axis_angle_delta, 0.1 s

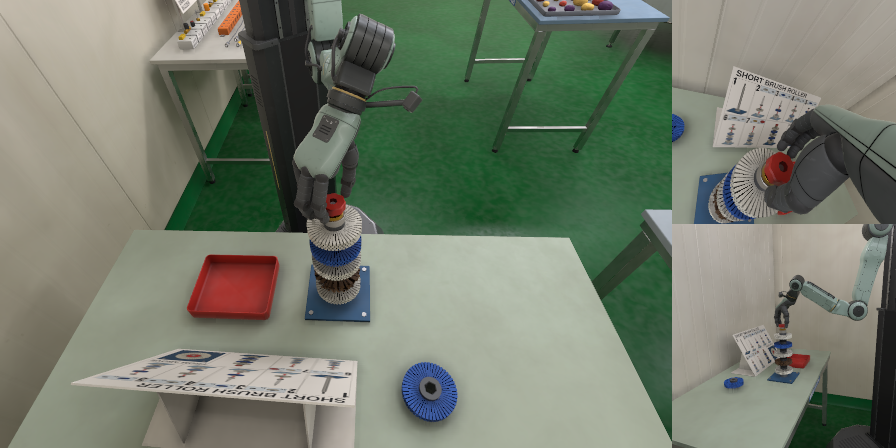R 491 -261 336, 0 0 -100, 25 -97 0, 55, tips 19 19 149, 31 93 150, 8 93 150, -13 49 80. Base. Camera 867 -500 783, -55 36 -75, 58 81 -4

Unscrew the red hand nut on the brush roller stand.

position: 0.1 0.0 0.0; rotation: 0.00 0.02 -1.00 21.0; gripper: 4.6; thumb: 0.0 0.6 0.0; index: 0.0 -0.6 0.0; middle: 0.0 -0.6 0.0; ring: 0.0 0.0 0.0
base: 0.0 0.0 0.0
